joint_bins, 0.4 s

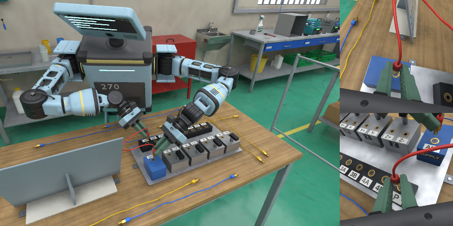R joints 104 13 -96 121 -145 58 62, 393 139 95, 38 66 -65, 86 -51 -1, 14. L joints 116 63 -103 111 -69 32 -35, 526 184 111, 32 -70 -64, -92 -39 -3, 14. Torso joints 426. Base. Camera 1183 157 696, -85 9 -52, 8 100 4

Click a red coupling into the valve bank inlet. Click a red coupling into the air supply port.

120 130 125 125 118 123 127 0 121 126 128 127 128 124 124 1 128 128 128 128
